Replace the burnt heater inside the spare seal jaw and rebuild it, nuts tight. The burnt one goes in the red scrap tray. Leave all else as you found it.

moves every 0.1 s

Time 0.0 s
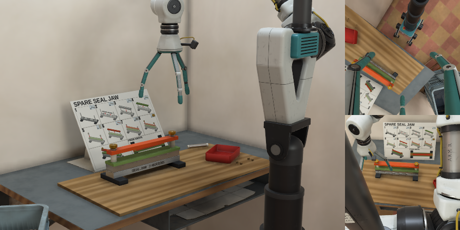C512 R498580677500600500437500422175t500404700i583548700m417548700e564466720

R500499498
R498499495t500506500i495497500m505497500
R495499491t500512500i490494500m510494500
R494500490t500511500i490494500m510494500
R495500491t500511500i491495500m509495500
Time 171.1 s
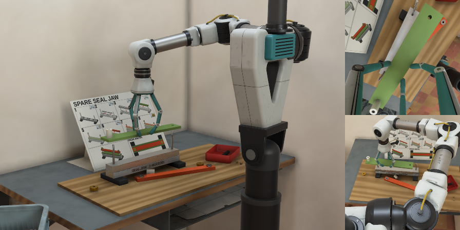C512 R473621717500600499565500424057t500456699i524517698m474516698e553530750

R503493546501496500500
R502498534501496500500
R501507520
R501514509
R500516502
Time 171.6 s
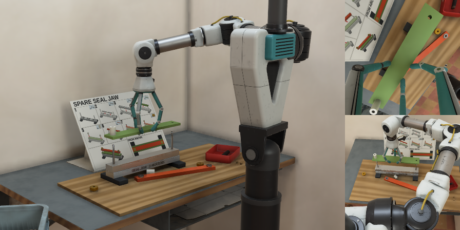C512 R473623729500600500568500427057t500456699i524517698m474516698e558531752

R500514499
R500508498
hold
hold
hold
R501501498e500499501
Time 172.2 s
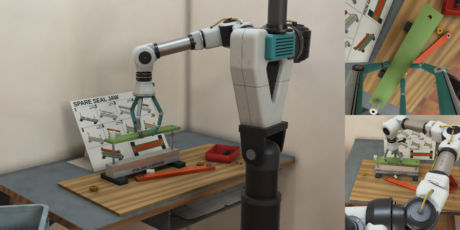C512 R473626729500600500568500427057t500456699i524517698m474516698e557533752

R501504498501500501500
R501508498
R500510498
R500512499
R500512499
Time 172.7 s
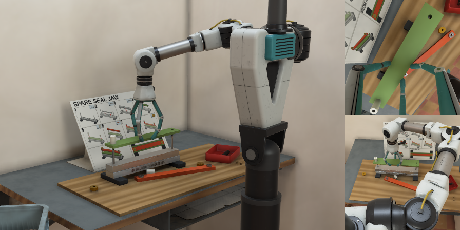C512 R473631729499600501568501427057t500456699i524517698m474516698e557534752

R500512499
R501511498
R501508498
hold
hold
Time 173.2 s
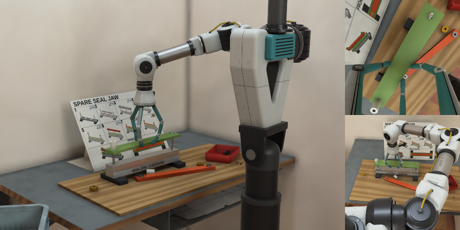C512 R474635729499600501568501427057t500456699i524517698m474516698e556537751

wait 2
R500495499499500501500
R500493499
R501491499498500502500
R501491499
hold
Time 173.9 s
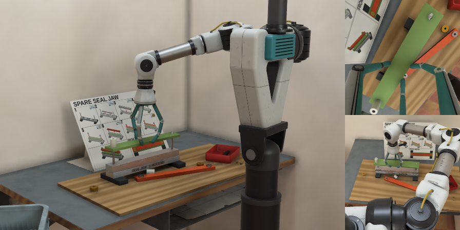C512 R473634729498600499568501427057t500456699i524517698m474516698e558537752

R501495499
R501496498
hold
hold
hold
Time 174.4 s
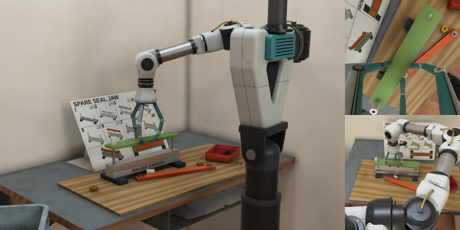C512 R474633729498600499569501427057t500456699i524516698m474516698e558536752

R499498499501500499500
R499499498502500499500
R499503498
R499506498
hold
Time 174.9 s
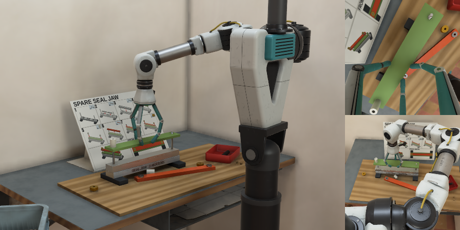C512 R473634729499600500569501427057t500456699i524517698m474516698e557536752

hold
hold
R501498498
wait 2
R500503498
R500508498
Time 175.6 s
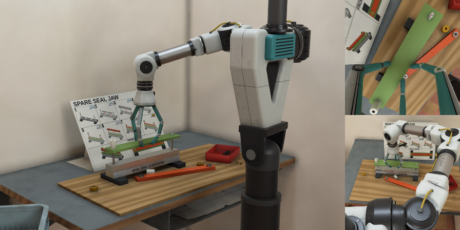C512 R473635729499600500569501427057t500456699i524517698m474516698e557537752

R500515498
R500520499
R500523499
R500523499
R500519499
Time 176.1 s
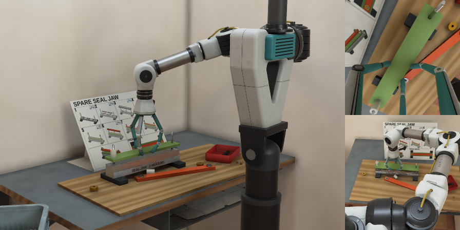C512 R473644729499600500569501427057t500456699i524517698m474516698e556542751

R501514499t500522497i493490498m503487498
Rt500507499i499495499m501495499
R501501498t500499500i501500500m499500500
Rt500499500i502500500m499500500
Rt500499500i502500500m498500500
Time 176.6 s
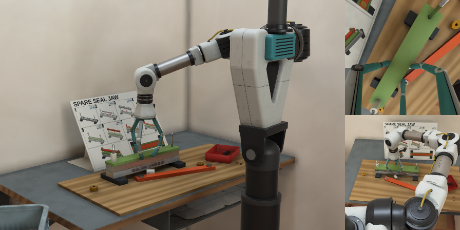C512 R473647729499600500569501427061t500453699i525518698m473518698e555544751

Rt500499500i503500500m497501500
Rt500495500i507503500m492503500
Rt500488500i520509501m483508501
Rt500492500i517507501m486507501
R500499499500500499500t500498500i509504500
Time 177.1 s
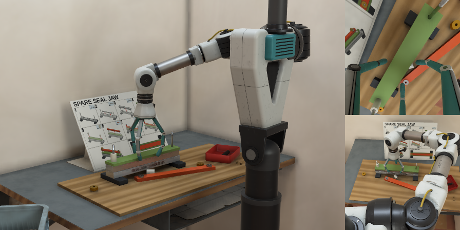C512 R473647729498600500569501427093t500443699i544526699m457525699e555543751

R500496499t500509500i490493500m509494500
R500490498500501499500t500512500i490494500m510494500
R501480498500503500500t500512500i490494500m510494500
R502469498500504500500t500512500
R508465497500506500500t500502500i496498500m504498500e512480506
